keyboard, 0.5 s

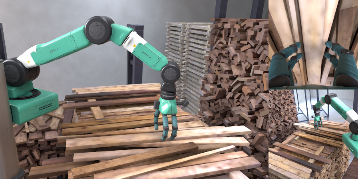R 129 452 853, -4 100 2, 24 3 -97, 67, tips 18 -41 147, 18 42 147, -18 41 147, -18 -41 146. Camera 542, 0 31 95, 100 -2 0

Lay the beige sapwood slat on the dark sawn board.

> d2 f7 s8 x1
